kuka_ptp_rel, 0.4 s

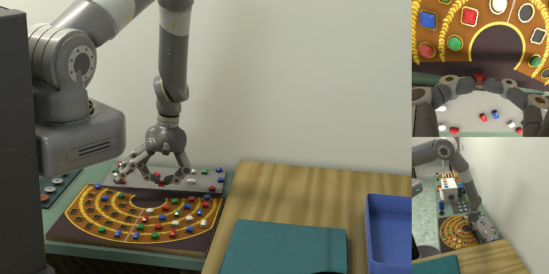R joints -13 63 15 100 -28 26 -103, 511 244 58, -8 7 -99, -73 68 10, 10, tips 0 -19 158, 30 118 162, 0 14 160, -30 117 163. Torso joints 898. Base. Camera -590 -1087 892, 64 67 -37, 73 -68 2

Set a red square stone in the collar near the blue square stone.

PTP_REL {A1 -8.38, A2 -5.06, A3 -3.96, A4 13.54, A5 6.40, A6 -13.28, A7 16.96}
GRIP(6.8)
